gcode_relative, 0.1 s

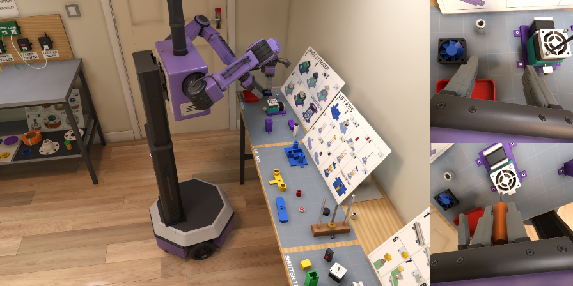R 510 43 161, 0 0 -100, -45 -89 0, 20. L 498 124 70, 62 -27 -73, -40 -92 0, 70. Base. Camera -204 -1418 1119, 20 74 -64, 95 -30 -5

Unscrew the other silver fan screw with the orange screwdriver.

T1 G91 G1 X-0.2 Y-0.2 Z-0.7 A0.1 B-0.1 C-11.6 S0.0
